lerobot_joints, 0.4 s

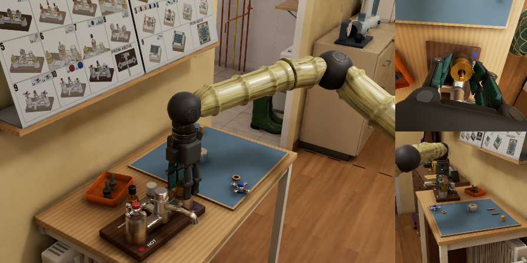R joints 120 34 63 86 115 84 -11, 828 -173 92, 0 0 -100, -83 56 0, 50. Torso joints 461. Base. Camera 577 797 781, 19 -87 -46, -97 -23 3
{"j1.pos": 120.1, "j2.pos": 34.3, "j3.pos": 63.5, "j4.pos": 86.5, "j5.pos": 115.1, "j6.pos": 83.8, "j7.pos": -10.9, "grip.pos": 45, "t1.pos": 460.7, "forward.pos": 0.0, "left.pos": 0.0, "turn_left.pos": 0.0}

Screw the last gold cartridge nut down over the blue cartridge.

{"j1.pos": 116.5, "j2.pos": 35.6, "j3.pos": 69.2, "j4.pos": 86.5, "j5.pos": 111.6, "j6.pos": 87.0, "j7.pos": -58.3, "grip.pos": 45, "t1.pos": 460.6, "forward.pos": 0.0, "left.pos": 0.0, "turn_left.pos": 0.0}
